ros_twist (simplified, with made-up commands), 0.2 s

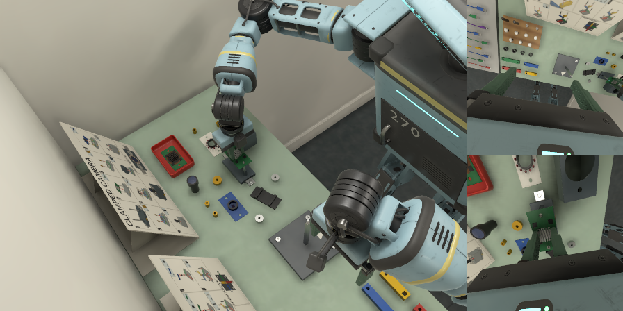R 399 -374 98, 0 1 -100, -100 0 0, 23. L 485 116 405, 0 0 -100, 0 -100 0, 110. Base. Camera 761 294 1208, -26 -50 -83, -81 58 -9

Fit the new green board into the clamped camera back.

right_twist: {linear: {x: 0.001, y: 0.000, z: -0.086}, angular: {x: 0.00, y: 0.00, z: 0.00}}
right_gripper: {position: 0.011}
left_twist: {linear: {x: 0.000, y: 0.000, z: 0.000}, angular: {x: 0.00, y: 0.00, z: 0.00}}
left_gripper: {position: 0.110}
cmd_vel: {linear: {x: 0.000, y: 0.000}, angular: {z: 0.00}}
